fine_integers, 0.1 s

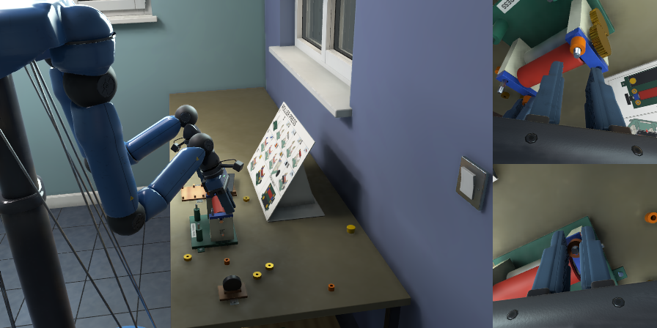R 450 -102 127, 29 -19 -94, -56 -83 0, 16. L 445 50 163, 16 -31 -94, 90 44 0, 26. Base. Camera -76 -1279 868, 41 81 -42, 89 -46 -3
45001,-10150,12711,28715,-8725,5066,1586,44509,5021,16265,14925,24032,-2620,2580,0,0,0

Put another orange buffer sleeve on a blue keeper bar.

45017,-10149,12283,28712,-8718,5062,1104,44516,4999,16260,14920,24030,-2611,2580,1,0,-2
